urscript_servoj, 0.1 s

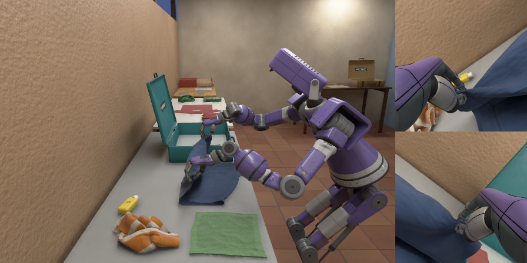R joints 81 46 -39 112 28 -82 43, 616 -231 195, 28 -10 -96, 96 -4 28, 0, tips 18 49 121, 21 62 127, 3 54 123, -12 52 122. L joints 69 22 -29 97 9 -67 31, 678 149 124, 38 0 -92, -92 2 -38, 0, tips 16 -46 121, 22 -61 126, 3 -57 125, -12 -52 122. Torso joints 361. Base. Camera 611 1325 683, 3 -96 -28, -100 -3 -2
servoj([1.4176, 0.8011, -0.6847, 1.9559, 0.4809, -1.4371, 0.7521]) # right
rq_move(255) # right
set_thumb([0.018, 0.049, 0.121]) # right
set_index([0.021, 0.062, 0.127]) # right
set_middle([0.003, 0.054, 0.123]) # right
set_ring([-0.012, 0.052, 0.122]) # right
servoj([1.2014, 0.3842, -0.4985, 1.6930, 0.1496, -1.1704, 0.5395]) # left
rq_move(255) # left
set_thumb([0.016, -0.046, 0.121]) # left
set_index([0.022, -0.061, 0.126]) # left
set_middle([0.003, -0.057, 0.125]) # left
set_ring([-0.012, -0.052, 0.122]) # left
set_torso([0.361])
set_base([0.000, 0.000, 0.0000])

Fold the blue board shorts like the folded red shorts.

servoj([1.3257, 0.8545, -0.6744, 2.0661, 0.4392, -1.4336, 0.8122]) # right
set_thumb([0.021, 0.080, 0.100]) # right
set_index([0.019, 0.031, 0.112]) # right
set_middle([0.005, 0.045, 0.119]) # right
set_ring([-0.012, 0.051, 0.122]) # right
servoj([1.1452, 0.4003, -0.4933, 1.7528, 0.1192, -1.1586, 0.5603]) # left
set_thumb([0.021, -0.078, 0.100]) # left
set_index([0.020, -0.033, 0.113]) # left
set_middle([0.005, -0.045, 0.119]) # left
set_base([0.000, 0.000, 0.0001])
